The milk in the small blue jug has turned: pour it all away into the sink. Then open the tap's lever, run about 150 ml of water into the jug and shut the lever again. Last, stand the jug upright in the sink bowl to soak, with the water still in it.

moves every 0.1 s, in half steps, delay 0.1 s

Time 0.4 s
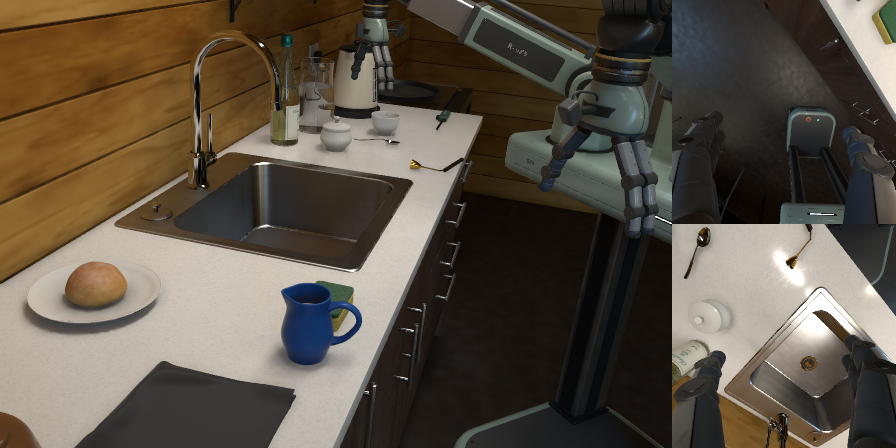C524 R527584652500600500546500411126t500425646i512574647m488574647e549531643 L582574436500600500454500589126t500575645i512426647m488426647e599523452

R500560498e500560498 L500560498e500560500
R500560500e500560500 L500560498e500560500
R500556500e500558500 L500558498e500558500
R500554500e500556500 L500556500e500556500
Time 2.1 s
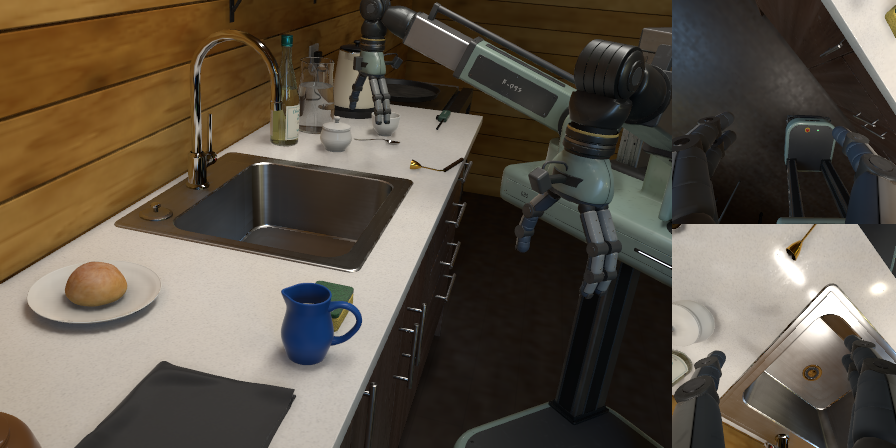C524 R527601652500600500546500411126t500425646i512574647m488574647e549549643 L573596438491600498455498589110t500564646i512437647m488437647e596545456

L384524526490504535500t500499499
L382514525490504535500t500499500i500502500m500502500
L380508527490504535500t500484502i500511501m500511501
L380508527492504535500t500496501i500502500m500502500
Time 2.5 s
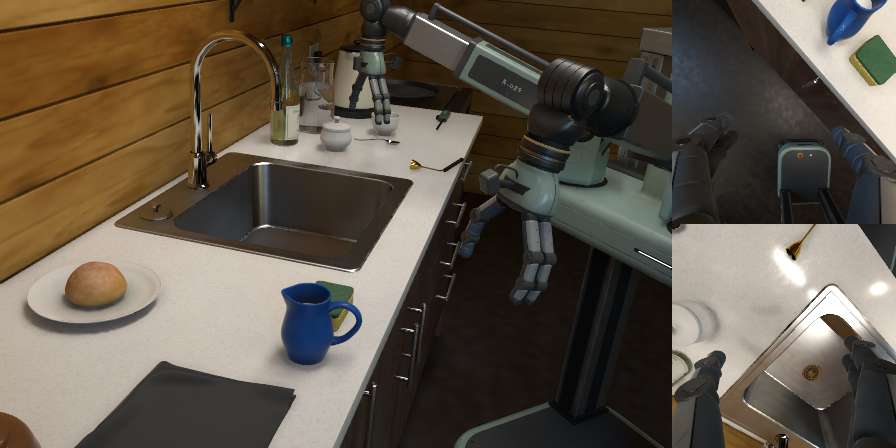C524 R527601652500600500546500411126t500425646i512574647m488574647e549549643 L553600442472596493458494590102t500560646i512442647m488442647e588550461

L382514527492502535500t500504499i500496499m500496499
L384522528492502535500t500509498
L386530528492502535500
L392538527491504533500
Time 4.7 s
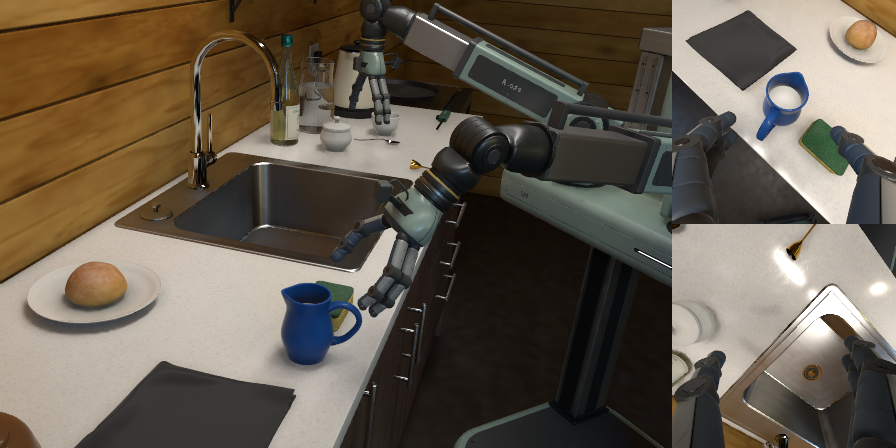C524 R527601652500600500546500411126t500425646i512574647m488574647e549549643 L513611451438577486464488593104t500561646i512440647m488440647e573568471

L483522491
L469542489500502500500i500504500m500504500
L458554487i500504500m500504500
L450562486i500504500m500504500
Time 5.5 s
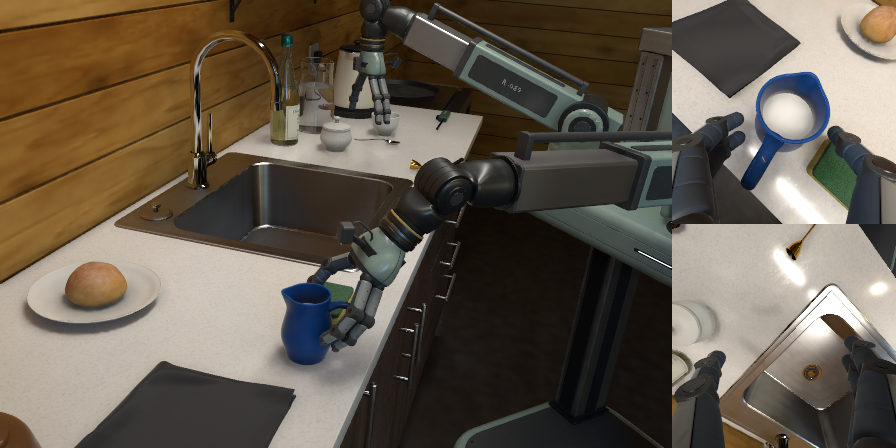C524 R527601652500600500546500411126t500425646i512574647m488574647e549549643 L501627448438577486465488593092t500559646i512450647m488450647e561581467

L481524495i500505500m500505500
L490512496i500505500m500505500
Li500505500m500505500
Li500505500m500505500
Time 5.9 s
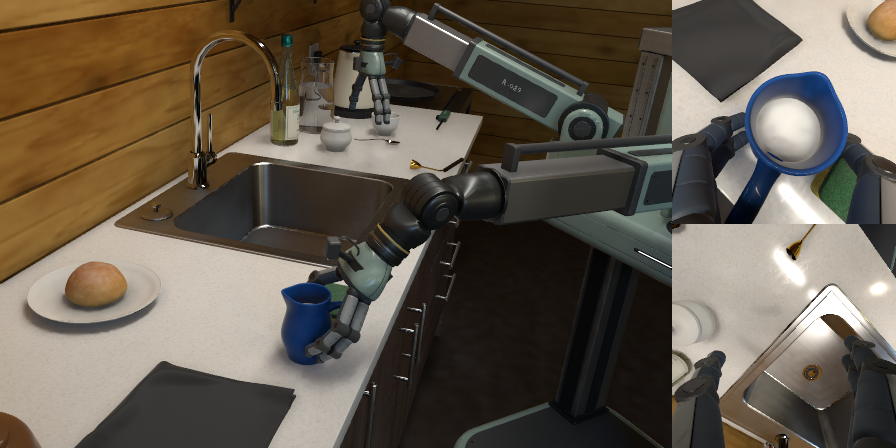C524 R527601652500600500546500411126t500425646i512574647m488574647e549549643 L498630447438577486465488593087t500559646i512455647m488455647e559583467

Li500505500m500505500
Li500505500m500505500
Li500505500m500505500
Li500500499m500501500
Lt500485500i500505499m500505499
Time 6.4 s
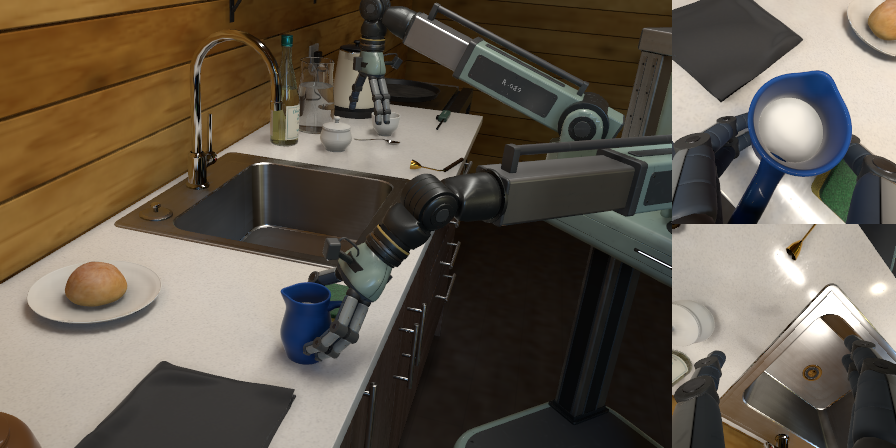C524 R527601652500600500546500411126t500425646i512574647m488574647e549549643 L498630447437577486465488593082t500559646i512460647m488460647e559584466

Lt500474499i500512498m500512498
L500498500t500465496i500520497m500520496
Lt500471495i500521496m500521496
Lt500468494i500525495m500526495
Li500526495
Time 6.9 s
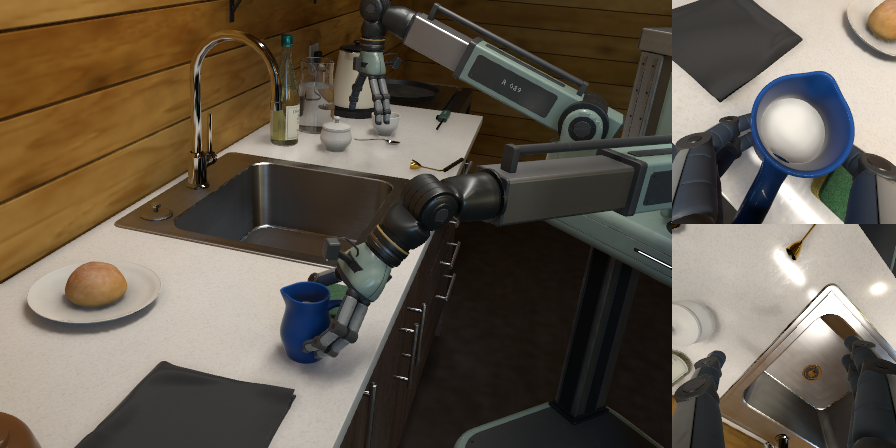C524 R527601652500600500546500411126t500425646i512574647m488574647e549549643 L498630447438577486465488593065t500546645i512464646m488464646e559584467

L500496500m500526494
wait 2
R492498497500502502500t500511500i500488500m500488500 L502488502
R481496493499502506500t500512500 L503476509500504500500
R460494485498504512500t500511499i500489499m500489499 L503454519500508500500
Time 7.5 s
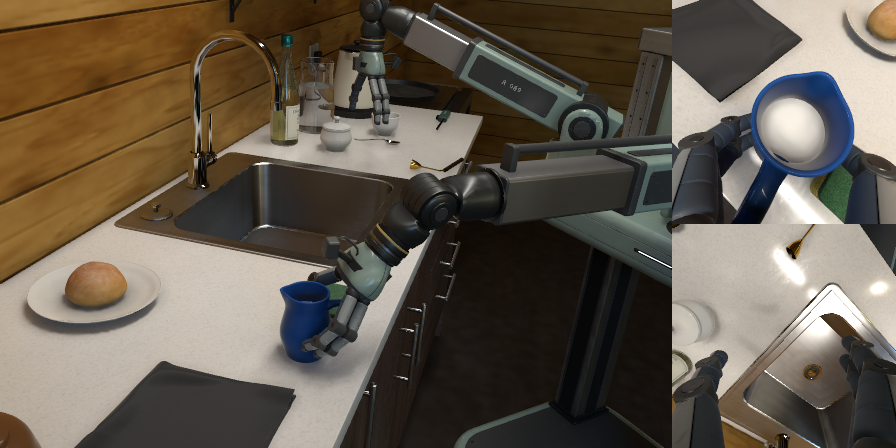C524 R526601652500600500545500411119t500431646i512567647m488567647e548549643 L498630447438577486465488593065t500546645i512464646m488464646e559583467

R442492480495506515500t500508499i500490499m500490499 L505434533500514500500
R429492476495508519500t500506500i500489500m500489500 L509418556500522502500
R421492475494510521500t500506500i500488500m500488500 L513416579500532502500
R419492473494510523500t500506500i500488500m500488500 L514434600500540500500
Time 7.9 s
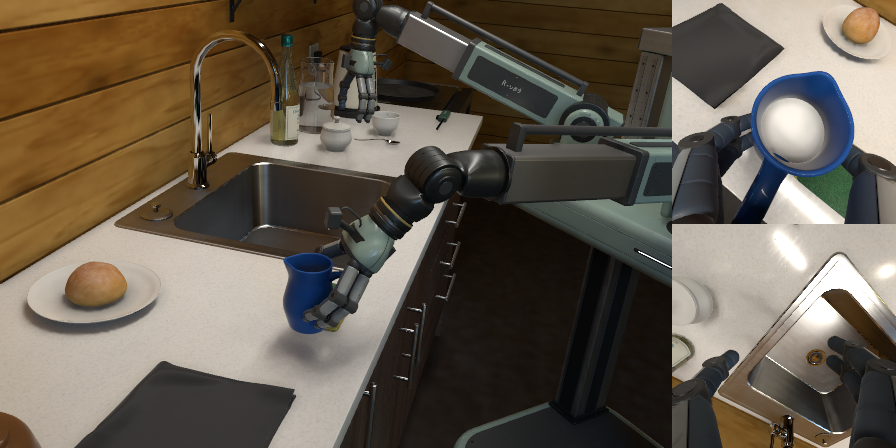C524 R516600648491600498542502409095t500442646i512554647m488554647e545548642 L499619454436577492474488596065t500546645i512464646m488464646e560576469

R417490472494510523500t500507500i500488500m500488500 L514456612500546500500
R417490472494510523500t500508500i500488500m500488500 L513476618500548500500
R418490470494510523500t500509500i500488500m500488500 L513488622502550500500
R419492473496510524500t500509500i500488500m500488500 L513494622502550500500
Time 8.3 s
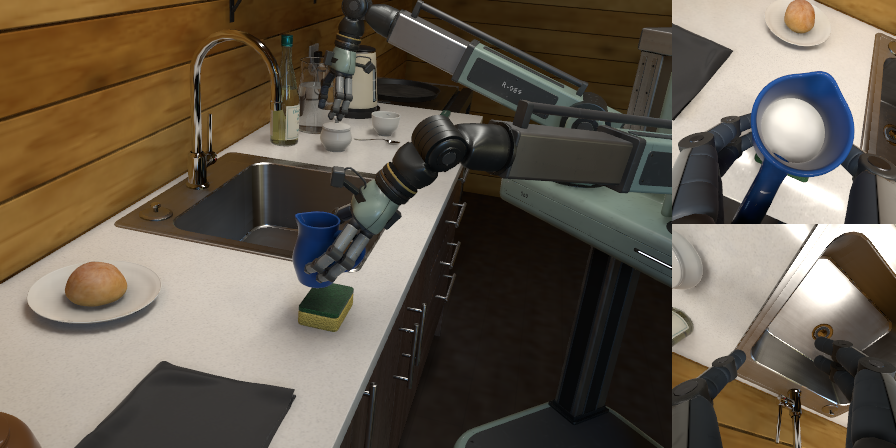C524 R502599644478597495536504407072t500450646i512540647m488540647e539548639 L501613473436577508499489599065t500546645i512464646m488464646e562569477

R420492471496510524500t500509500i500494500m500494500 L512496624502550500500
R418492470494508523500t500509500i500495500m500495500 L510496623500550500500
R417490472494508523500t500511500i500496500m500496500 L508496623500550500500
R417490472494510523500t500512500 L508496623500550500500
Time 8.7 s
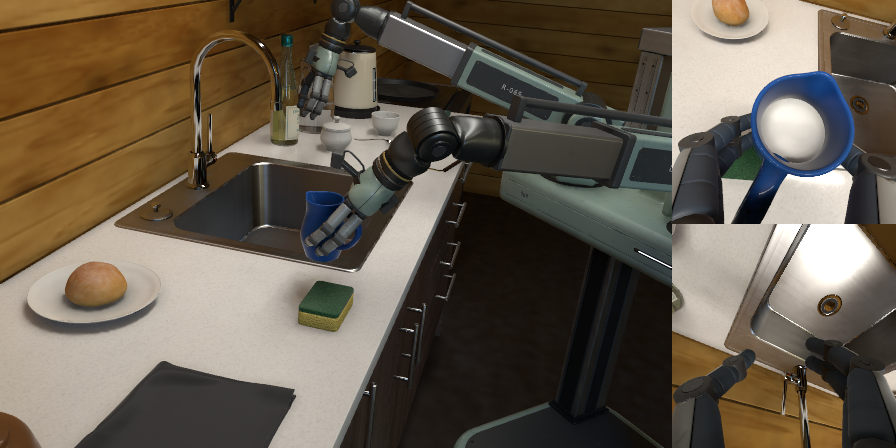C524 R486598639464593494530506405051t500462646i512530647m488530647e531549635 L502613497443577528531489594065t500546645i512464647m488464646e561569488

R420490471494510523500t500507499i500493499m500493499 L508498625498550498500
R419492473494510523500t500504500i500499500m500499500 L509504621493548495500
R419492473496510524500t500507498i500495499m500495499 L508510615489546492500
R417490472496510524500t500501500i500502500m500502500 L508516603481544491500
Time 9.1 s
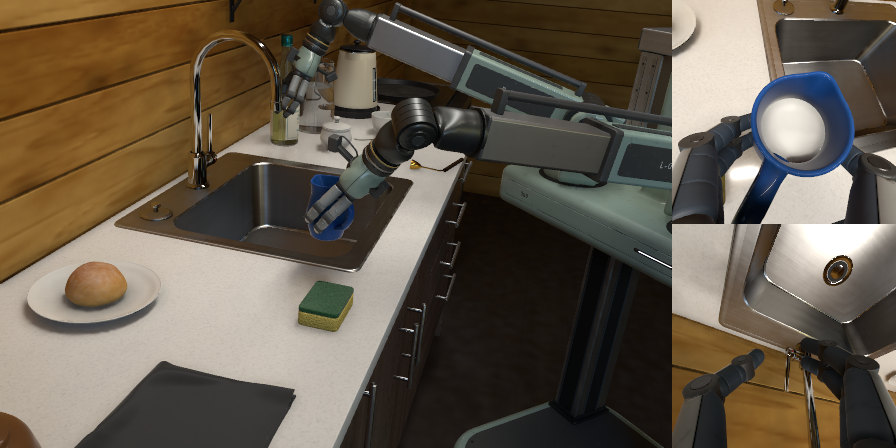C524 R471597634452587494524506403038t500471645i512526646m488526646e524550632 L504614518454579540556491582065t500546645i512464647m488464646e556569499

R417490472496510524500 L505520592475540490500
R417490472494508523500 L505524582469536489500
R419490473494508523500 L504526578467534491500
R425490476494508521500 L504528576465534490500
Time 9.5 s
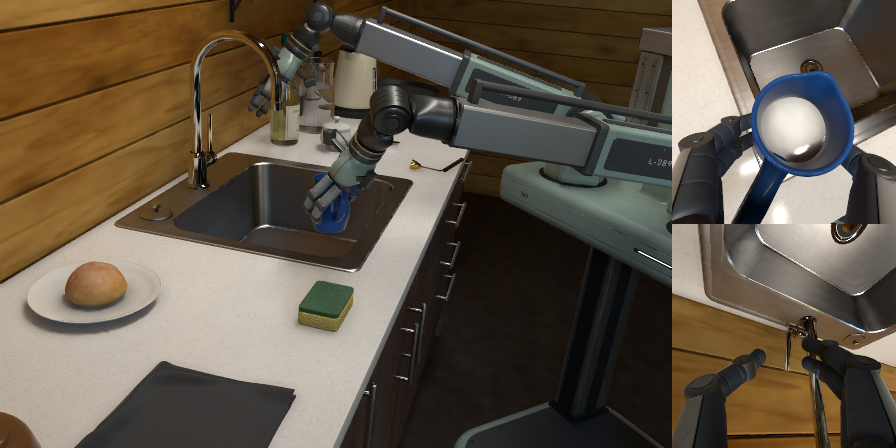C524 R457595629441580494518506402039t500471645i512528646m488528646e517553628 L504619533468588535573499569065t500546645i512464647m488464646e549568514

R435490477495508519500 L502526575465532492500
R450492482497506516500 L501524571466530495500
R467494489498504512500 L500520563470526497500
R483496493 L500514549478520498500
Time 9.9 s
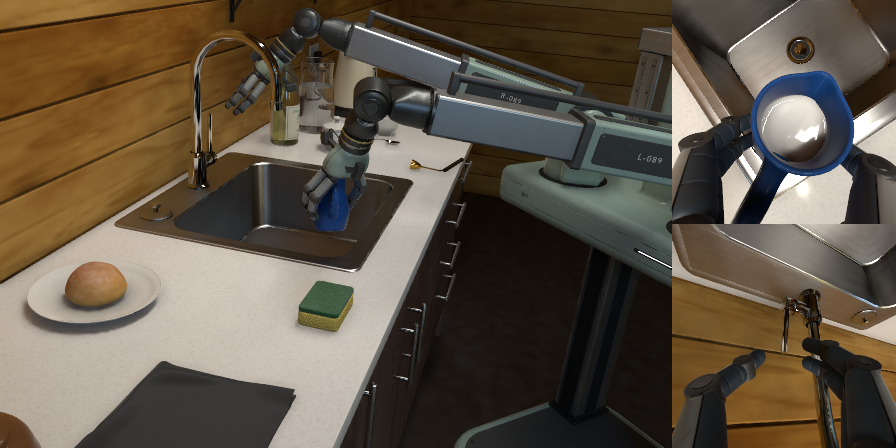C524 R447594626433574495513505401040t500471645i512528646m488528646e512555625 L504624545477595522584508554065t500546645i512465647m488464646e544569530

L501508533484514499500
L501502516
hold
hold
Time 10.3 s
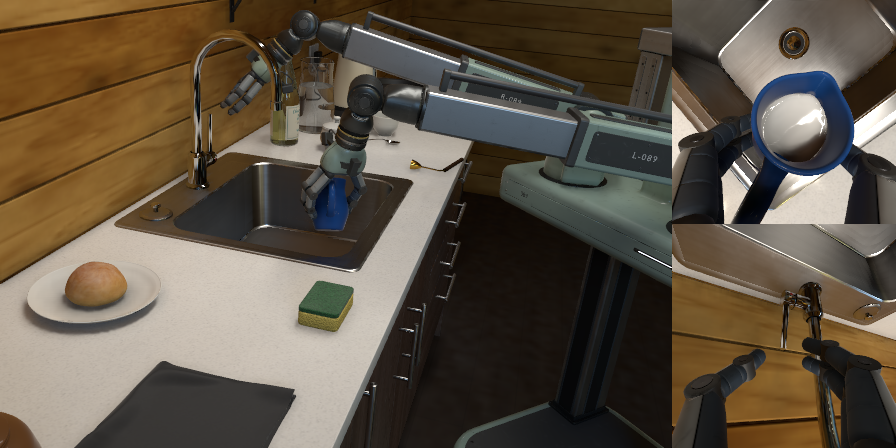C524 R446594626432573495513505401040t500471645i512528646m488528646e512555625 L504625549478596517587511548065t500546645i512465647m488464646e543570537

hold
hold
hold
R502494498
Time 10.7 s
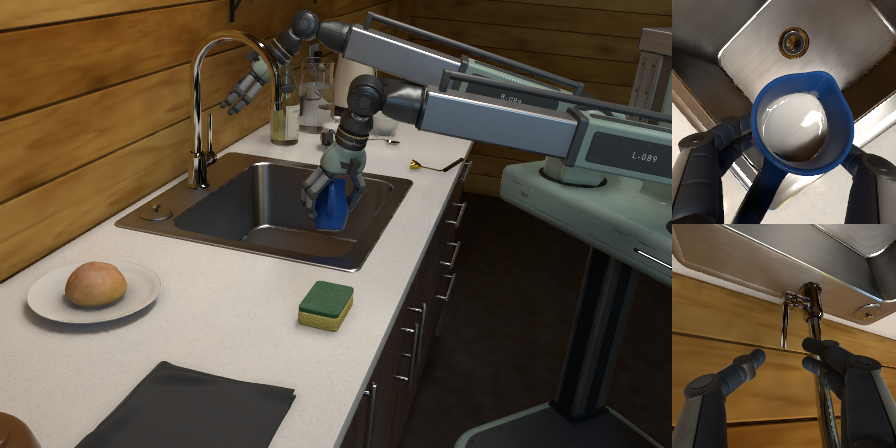C524 R446594626432573495513505401040t500471645i512528646m488528646e512555625 L504625549478596517587511548065t500546645i512465647m488464646e543570537

hold
R504494499
hold
hold
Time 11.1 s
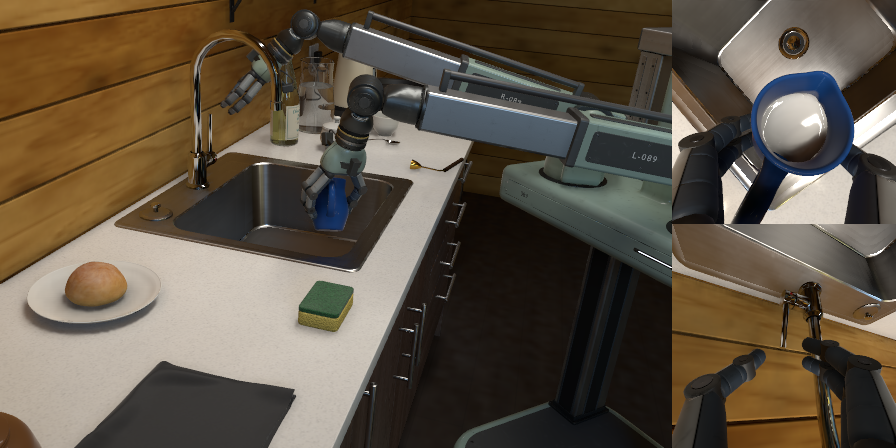C524 R446594626432573495513505401040t500471645i512528646m488528646e512555625 L504625549478596517587511548065t500546645i512465647m488464646e543570537

hold
L501496494494504501500
L498496489486506500500
L494496485474510500500
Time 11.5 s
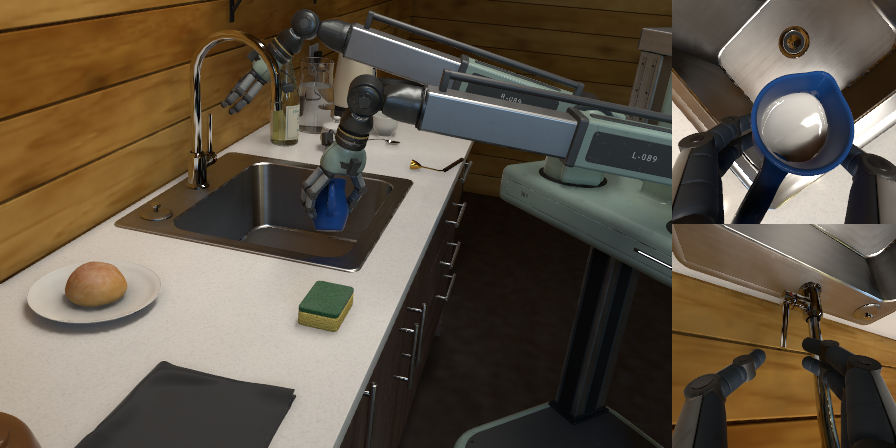C524 R446594626432573495513505401040t500471645i512528646m488528646e512555625 L504626548478597514588513547065t500546645i512465647m488464646e542569538

L491496482464514500500
L489496482459516503500
L487494482457516503500
L487494482457516505500
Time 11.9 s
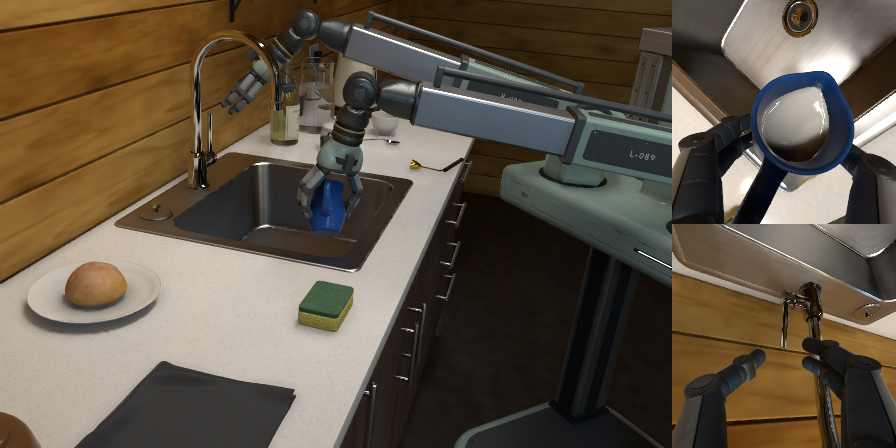C524 R446594626432573495513505401040t500471645i512528646m488528646e512555625 L502626545478597495591522535065t500546645i512465647m488464646e541569545

L486494484457516505500
L488494486456516507500
L488492488456518507500
L488492488458518509500
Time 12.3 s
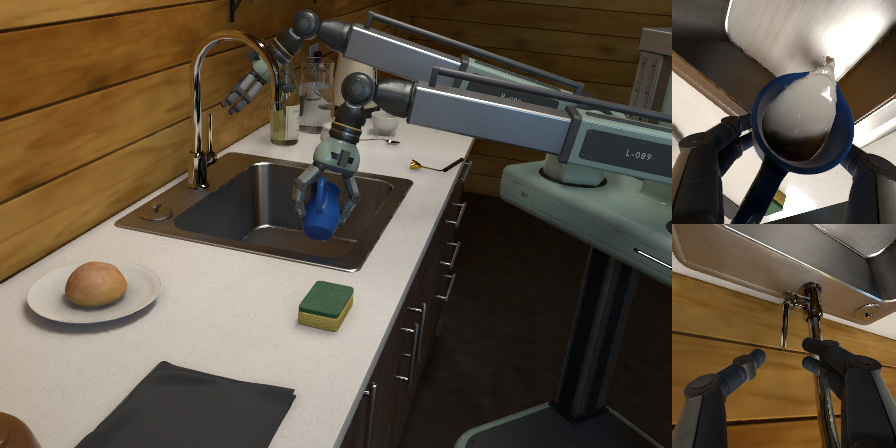C524 R446594626432573495513505401040t500471645i512528646m488528646e512555625 L499625542473592473593532519065t500546645i512465647m488464646e541571554

L489492490458516509500
L489492492458516511500
L490490496458516511500
L492488497457516513500
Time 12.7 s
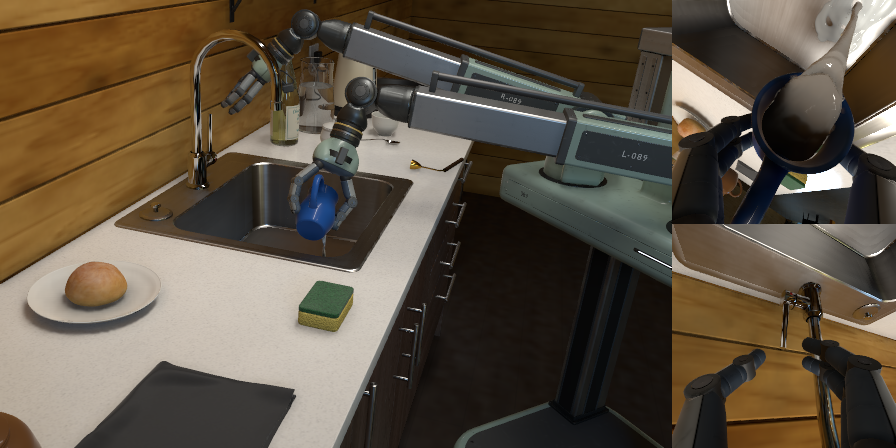C524 R446594626432573495513505401040t500471645i512528646m488528646e512555625 L497625540466583456592539504065t500546645i512465647m488464646e542575560

L492488499459516514500
L494488497459518516500
L494488499459518516500
L496486501461518516500
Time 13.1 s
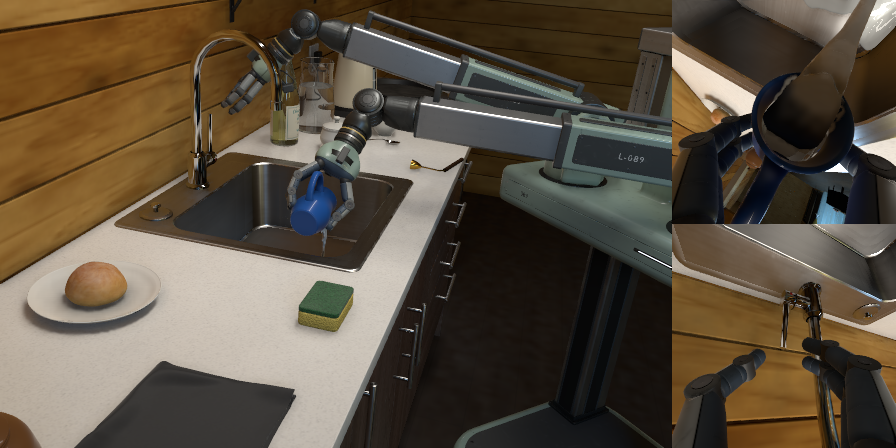C524 R446594626432573495513505401040t500471645i512528646m488528646e512555625 L495623539455568442588545484065t500546645i512465647m488464646e547581567

L498488502461516518500
L499488504461516518500
L500488502460516520500
L501488504462516520500
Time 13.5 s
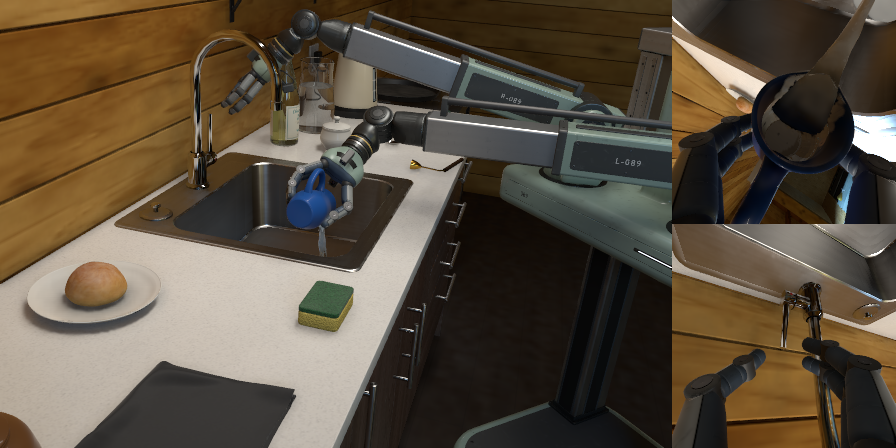C524 R446594626432573495513505401040t500471645i512528646m488528646e512555625 L494621540442545432580548463065t500546645i512465647m488464646e554592572

L501490504462518522500
L503490505464516522500
L503492505466516521500
L505494505473512518500
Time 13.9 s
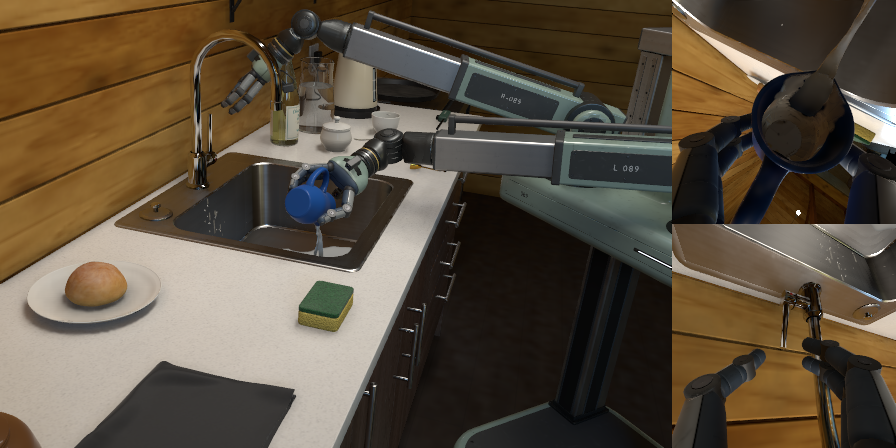C524 R446594626432573495513505401040t500471645i512528646m488528646e512555625 L494619540431522431569547446065t500546645i512465647m488464646e560602574

L504496503482510513500
hold
R500496498 L502496500495502503500
hold
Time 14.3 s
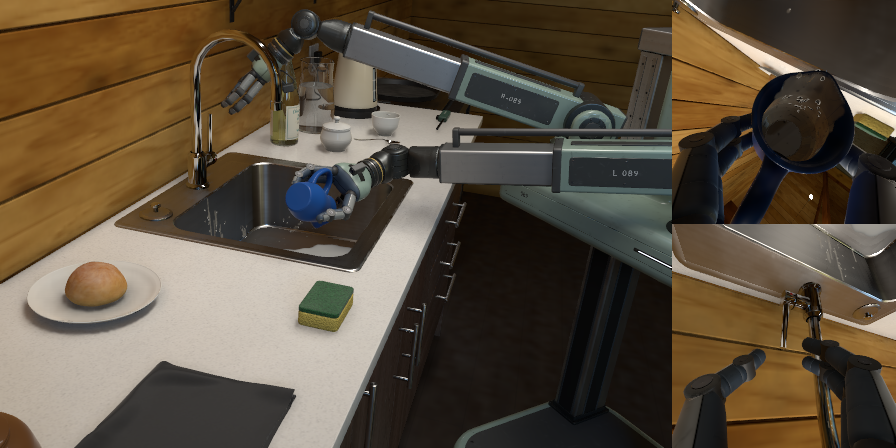C524 R446594626432573495513505401040t500471645i512528646m488528646e512555625 L494618541427513433564546439065t500546645i512465647m488464646e562607573

hold
hold
hold
hold
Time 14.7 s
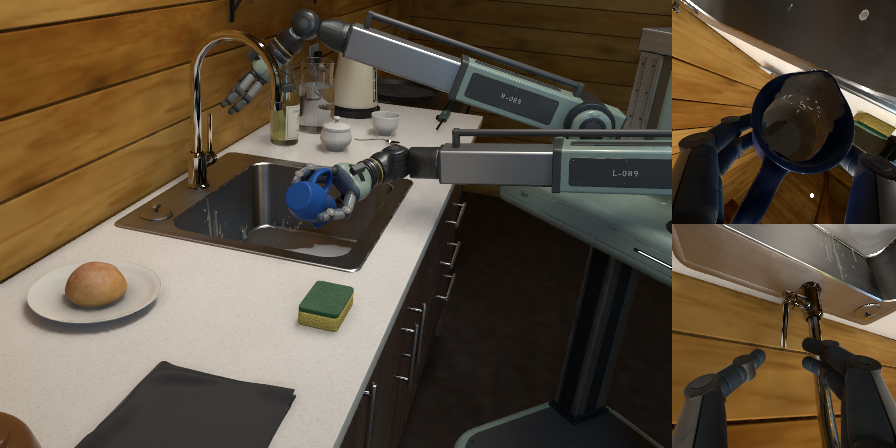C524 R446594626432573495513505401040t500471645i512528646m488528646e512555625 L494618541427512433564546439065t500546645i512465647m488464646e562607573

hold
hold
hold
hold
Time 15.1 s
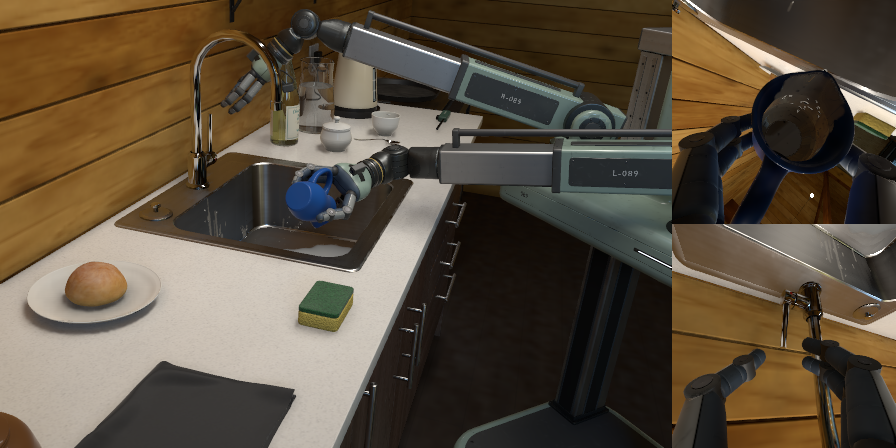C524 R446594626432573495513505401040t500471645i512528646m488528646e512555625 L494618541427512433564546439065t500546645i512465647m488464646e562607573

hold
hold
hold
hold
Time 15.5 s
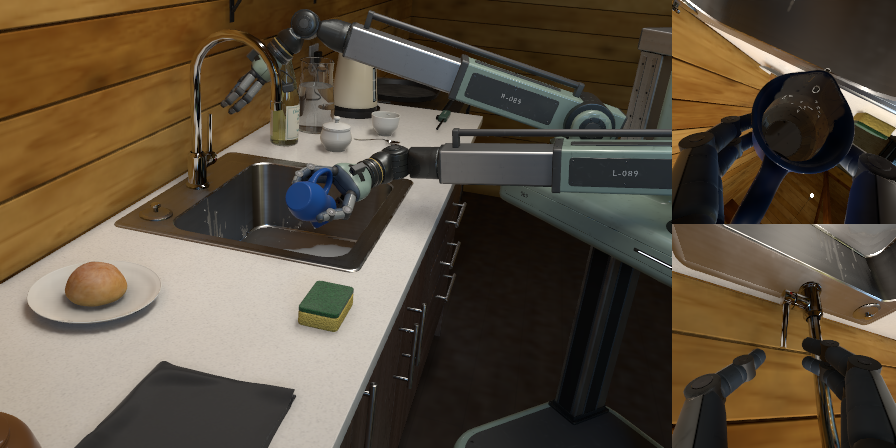C524 R446594626432573495513505401040t500471645i512528646m488528646e512555625 L494618541427512433564546439065t500546645i512465647m488464646e562607573

hold
hold
hold
R492506497t500504500i500496500m500496500 L502498498507496497500
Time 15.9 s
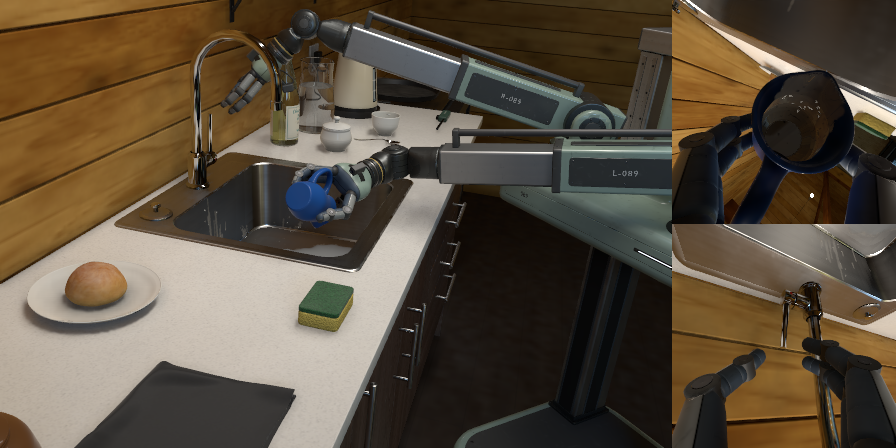C524 R446594626432573495513505401040t500471645i512528646m488528646e512555625 L494618541427512433564546439065t500546645i512465647m488464646e562607573

R484516497 L502498498511492492500
R472530497t500504500i500496500m500496500 L504498499521484485500
R464536496t500504500i500496500m500496500 L506498499529480482500
R462540496t500504500i500496500m500496500 L508498501533476481500
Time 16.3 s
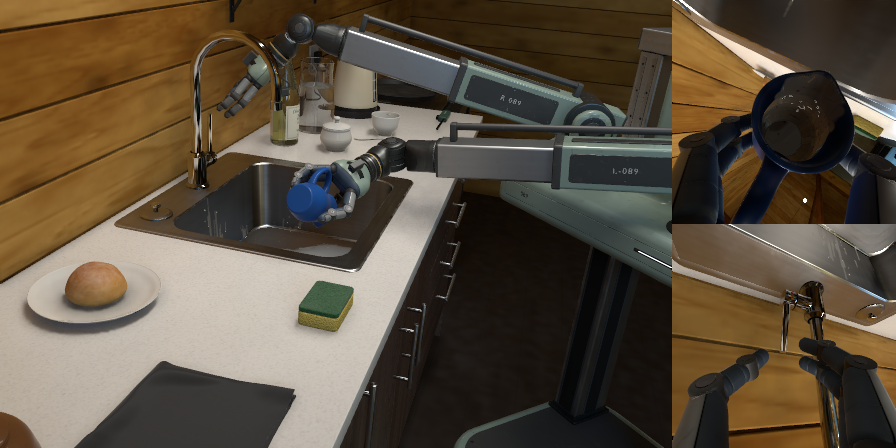C524 R443597626432573495513505401032t500475645i512524646m488524646e510557625 L495619541432521430570547446065t500546645i512465647m488464646e561604574

R462540494t500504500i500496500m500496500 L510500502535474481500
R470530495t500504500i500496500m500496500 L512502502537474482500
R478522496t500504500i500496500m500496500 L514502502539474484500
Rt500504500i500496500m500496500 L514502502539474484500
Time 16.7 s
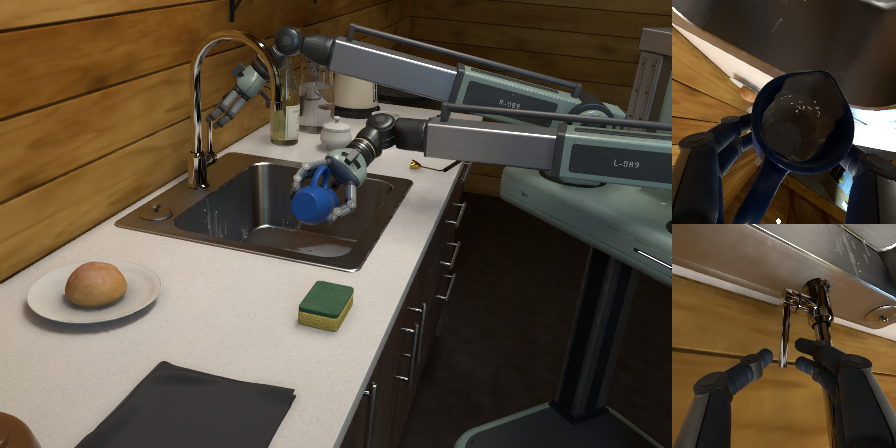C524 R437604625432573495513505401021t500480645i512519646m488519646e503563624 L497620541448545428583548470065t500546645i512465647m488464646e553591577

Rt500504500i500496500m500496500 L516504503539474486500
R500498498t500504500i500496500m500496500 L517504505540474488500
Rt500504500i500496500m500496500 L519506505540474490500
Rt500504500i500496500m500496500 L519506507540474490500
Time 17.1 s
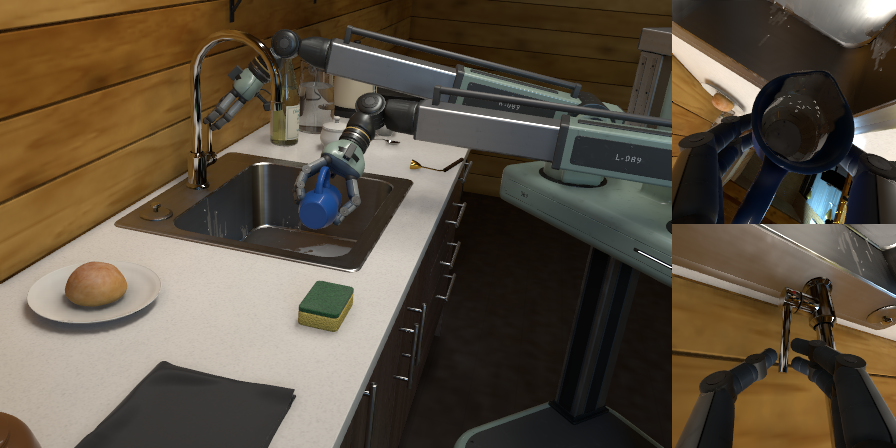C524 R436605625432573495513505401012t500485645i512514646m488514646e502564624 L500622542462565434589546494065t500546645i512465647m488464646e547583575

Rt500504500i500496500m500496500 L519508509540476492500
Rt500499500i500496500m500496500 L518510511541476495500
Ri500496500m500496500 L518510511541474495500
Ri500496500m500496500 L516510515541474497500
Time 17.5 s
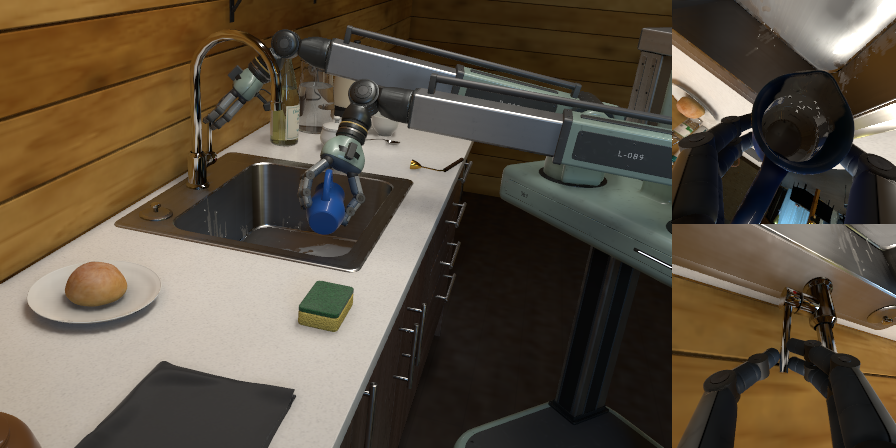C524 R436605625432573495513505401007t500486645i512510646m488510646e502564624 L503625545474580446589541518065t500546645i512465647m488464646e543577570

Ri500496500m500495500 L513510518541474499500
Ri500496500m500501500 L511510522542474501500
Rt500505498i500497498m500496498 L508510524542474501500
Rt500516493i500490494m500489494 L504510527542474503500
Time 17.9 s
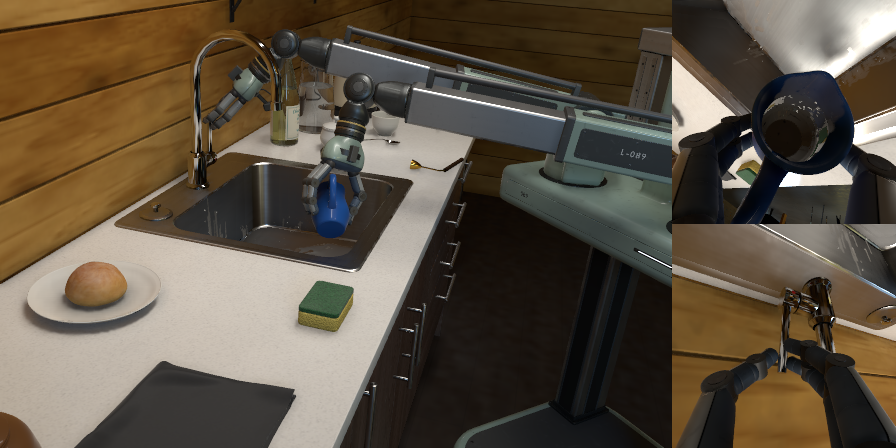C524 R436605625432573495513505401006t500485645i512507647m488509647e502564624 L505627549481591464585534540065t500546645i512465647m488464646e541574565

Rt500520491i500486493m500484493 L499512530540474504500
Rt500518492i500485493 L497512534539474506500
L492512537541476509500
Rt500518491i500483492m500485493 L487512540541476511500
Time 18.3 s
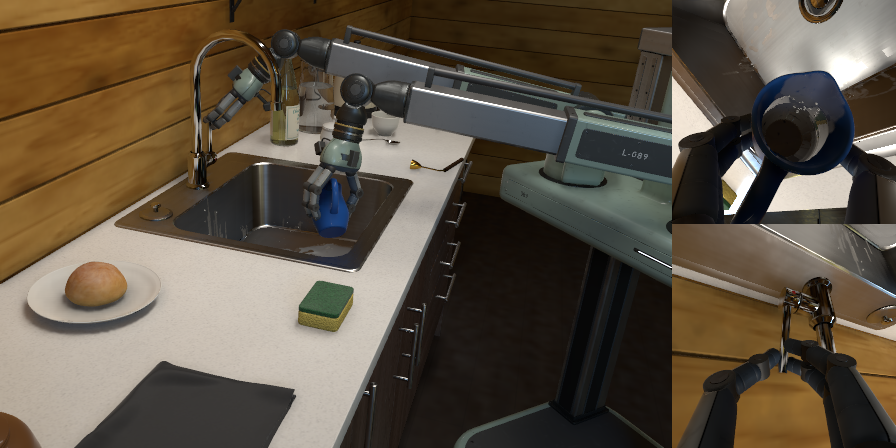C524 R436605625432573495513505401003t500488645i512508646m488507646e502564624 L505630554482596480578526557065t500546645i512465647m488464646e540573561

L483512542541474511500
Rm500484492 L478510545540474513500
Rt500519490i500482491 L476510549538474514500
L471510552538474516500
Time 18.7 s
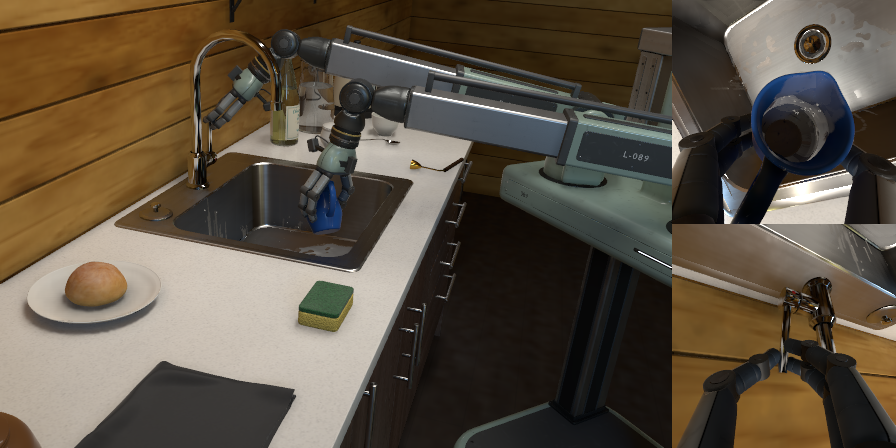C524 R436605625432573495513505401003t500488644i512508646m488507646e502564625 L501632562477597500567516573065t500546645i512465647m488464646e540574557

Rt500520489m500483491 L469510554538474516500
Rt500522488i500479489m500481490 L465508555538476518500
Rt500524486i500478488m500480489 L465508555537476520500
L462508557537474522500
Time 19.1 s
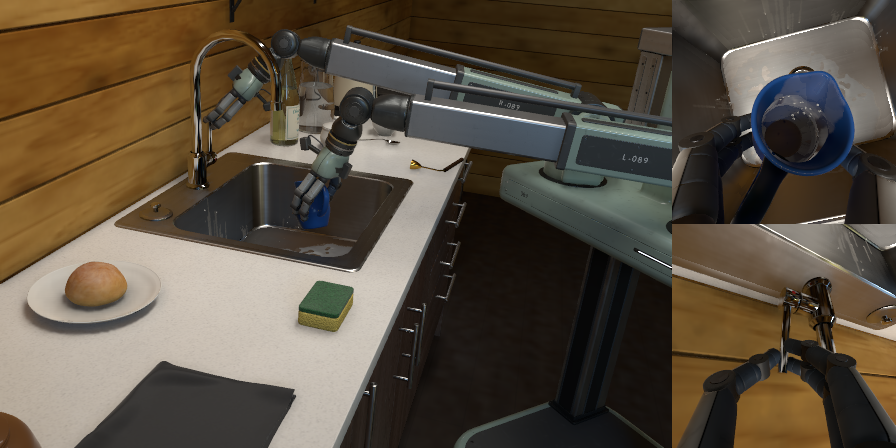C524 R436605625432573495513505401002t500488644i512508646m488507646e502564625 L495634571466593516554505584065t500546645i512465647m488464646e540578556

L460506558535474522500
Rt500523487 L456504560535474524500
L456506562532474526500
L454504559532474527500
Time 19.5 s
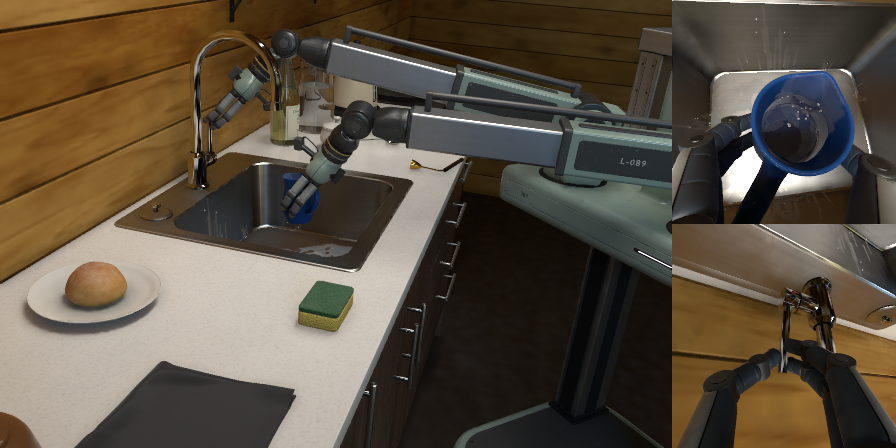C524 R436605625432573494513504401002t500488644i512508646m488507646e502564625 L486636583449581529539492592065t500546645i512465647m488464646e542586560

L452502559532474527500
L450502559530476529500
L453500555528478529500
L462500545520482524500
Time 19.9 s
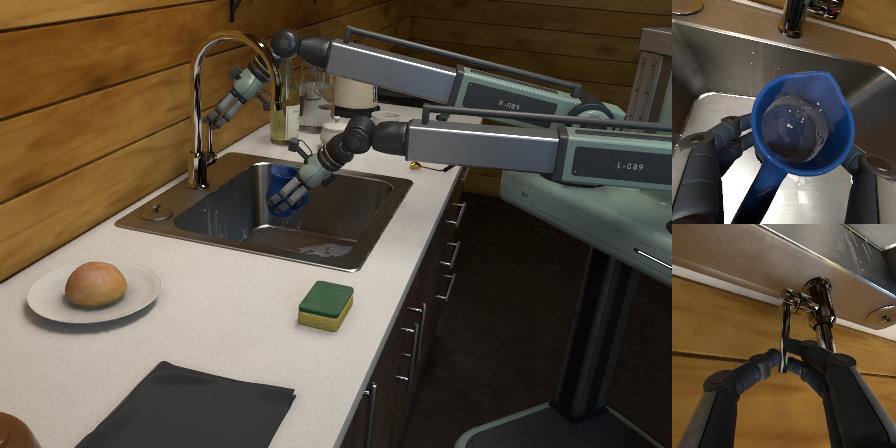C524 R436605625432573494513504401002t500488644i512508646m488507646e502564625 L478637592435568533529482594065t500546645i512465647m488464646e543593565

L473496532516486517500
L485496516509492510500
L495496505
hold
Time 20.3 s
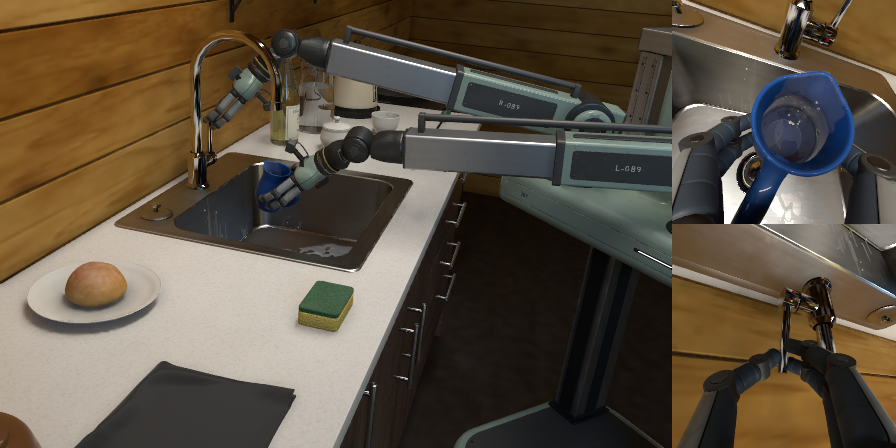C524 R436605625432573494513504401002t500488644i512508646m488507646e502564625 L473637597426559533523477594065t500546645i512465647m488464646e543599570

hold
hold
R524502492506502513500
R545506485510502526500
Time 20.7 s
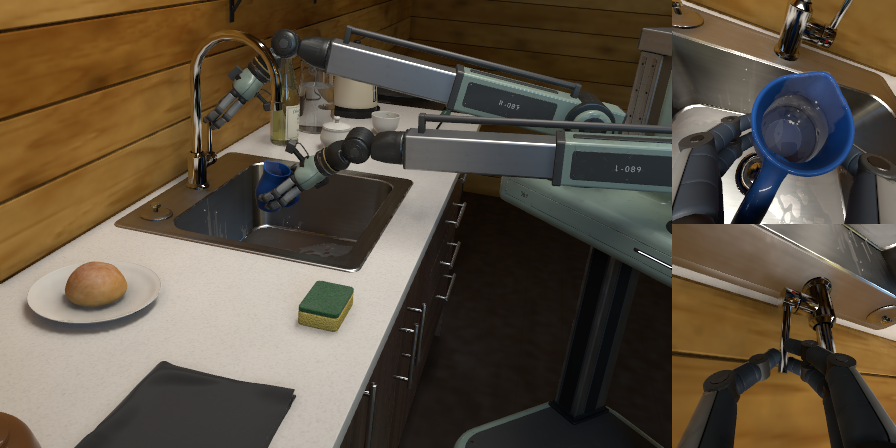C524 R436605625432573495513505401002t500488644i512508646m488507646e502564625 L473637598426559533524476594065t500546645i512465647m488464646e543599570

R564514478513500534500
R566520478513500534500
R551518484508500526500
Ri500482490
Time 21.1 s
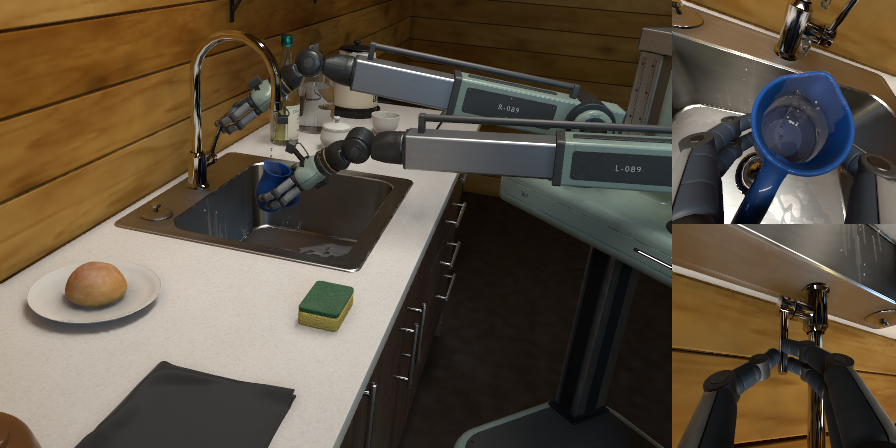C524 R445607623419558499511514401000t500489644i512495640m488508646e519574619 L473637598426559533524477594065t500546645i512465647m488464646e543599570

Ri500493497m500478489
hold
hold
hold
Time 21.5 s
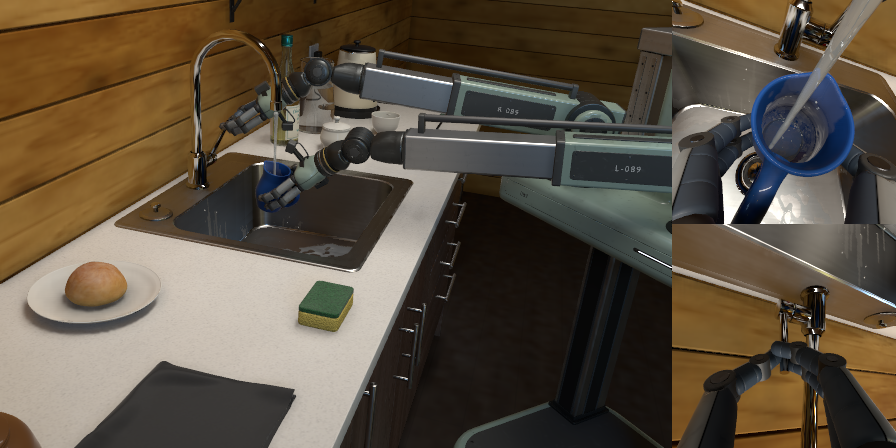C524 R446608622417556500510514402000t500489644i512495641m488508646e521575619 L473637598426559533524477594065t500546645i512465647m488464646e543599570

hold
hold
Rt500523488i500493496m500477488
hold
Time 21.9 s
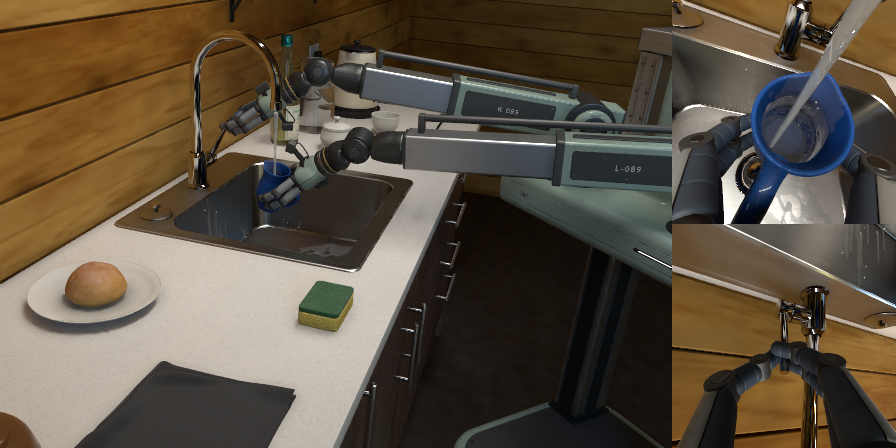C524 R446608622417556500510514402000t500489644i512495641m488508646e521575619 L473637598426559533524477594065t500546645i512465647m488464646e543599570

hold
hold
hold
hold
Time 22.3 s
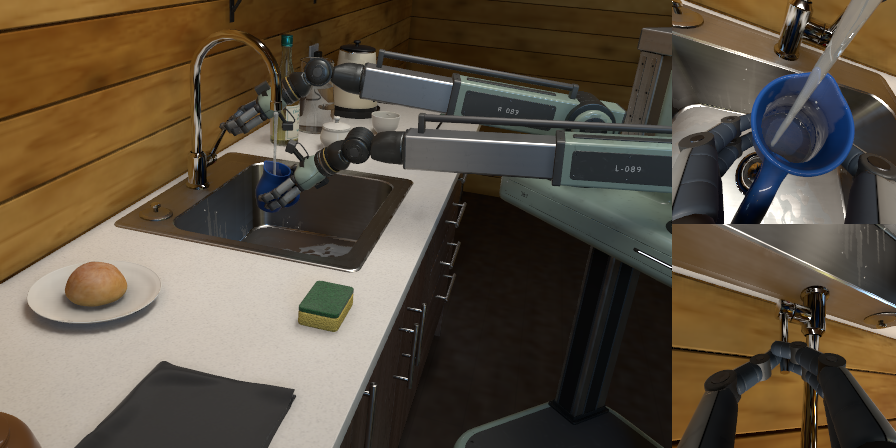C524 R446608622417556500510514402000t500489644i512495641m488508646e521575619 L473637598426559533524477594065t500546645i512465647m488464646e543599570

hold
hold
hold
hold
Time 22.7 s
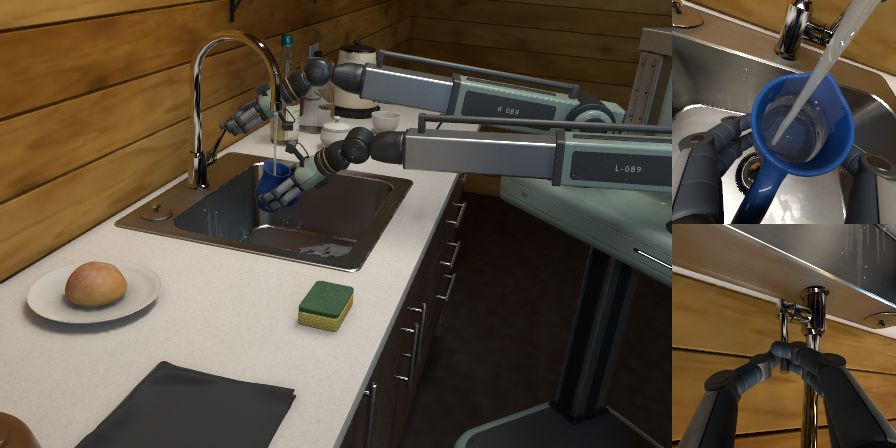C524 R446608622417556500510514402000t500489644i512495641m488508646e521575619 L473637598426559533524477594065t500546645i512465647m488464646e543599570

hold
hold
hold
Rm500476487
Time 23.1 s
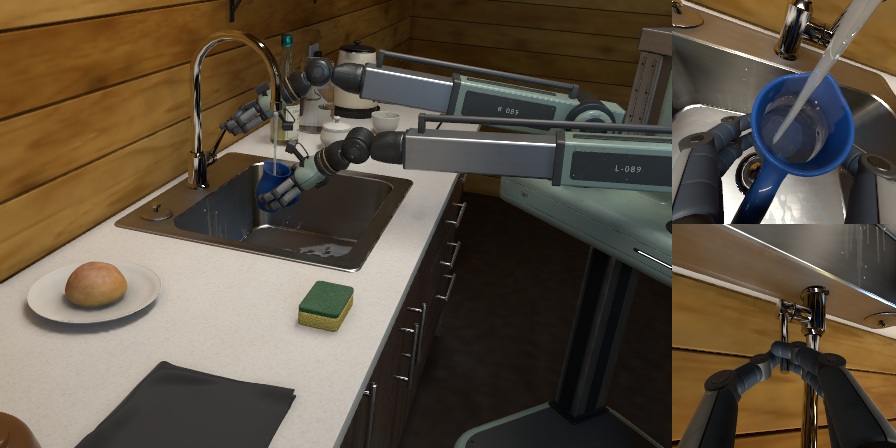C524 R446608622417556500510514402000t500489644i512495641m488508646e521575619 L473637598426559533524477594065t500546645i512465647m488464646e543599570

hold
R503498496500500498500
R486490502496500487500
R466482509492500474500
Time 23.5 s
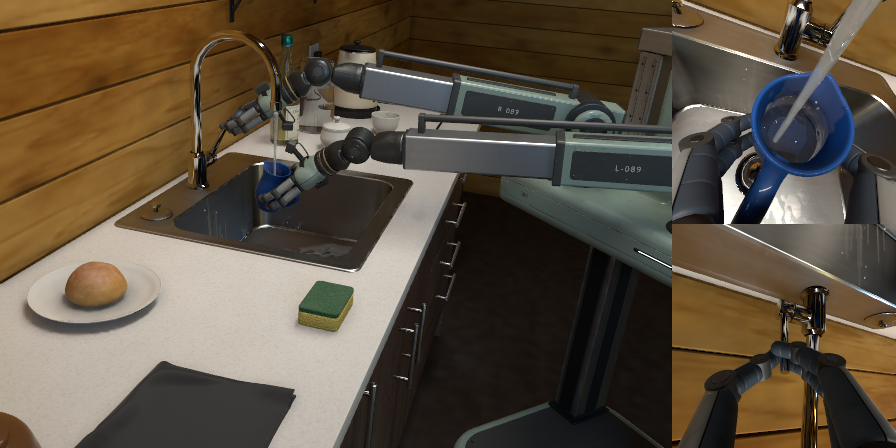C524 R445608623418558500510514402000t500490644i512495641m488508646e520575619 L473637598426559533524477594065t500546645i512465647m488464646e543599570

R447476514489500466500
R439478514489500466500t500522487i500492496m500482490 L500496498
R441484515492500476500
R447492512494500487500
